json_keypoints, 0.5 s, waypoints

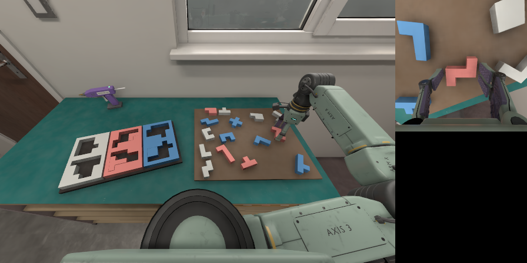R 633 -388 38, 0 1 -100, 90 -44 0, 75. Base. Head 0 50. Camera 233 0 517, 64 0 -77, 0 -100 0
{"arm": {"points": [632.8, -388.4, 158.4, 590.6, -366.6, 38.4, 675.7, -408.7, 38.4]}, "base": [0.0, 0.0, 0.000], "head": [0.001, 0.875]}

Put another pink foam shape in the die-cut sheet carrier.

{"arm": {"points": [632.7, -388.5, 158.3, 602.7, -372.6, 38.3, 663.6, -402.8, 38.3]}, "base": [0.1, 0.2, 0.000], "head": [0.003, 0.873]}
